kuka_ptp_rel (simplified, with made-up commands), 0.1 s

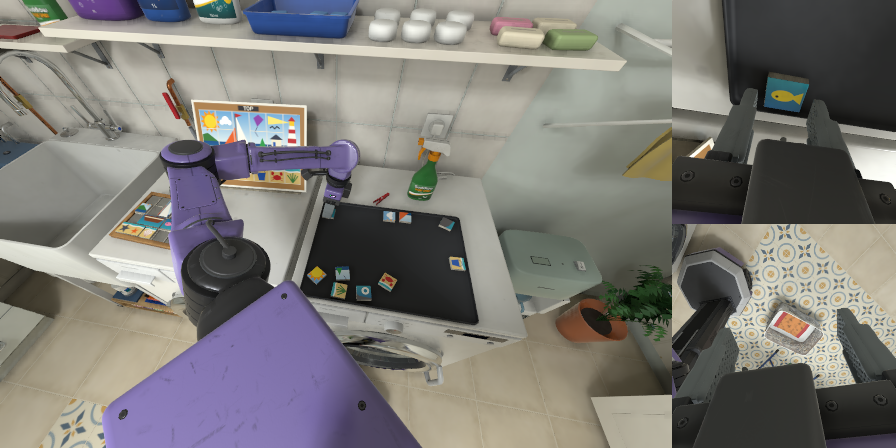R joints 151 -6 -92 82 77 -130 -37, 258 -561 464, 0 0 -100, 0 -100 0, 94. L joints 67 86 102 109 -65 -111 10, 404 460 37, -13 16 -98, -77 -64 0, 48. Torso joints 749. Base. Head 50 52. Camera 98 58 608, 39 47 -79, 77 -64 0

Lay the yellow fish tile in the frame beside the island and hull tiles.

L: PTP_REL {A1 -0.11, A2 -0.03, A3 -0.19, A4 0.01, A5 -0.30, A6 0.38, A7 -0.10}
L: GRIP(49.0)
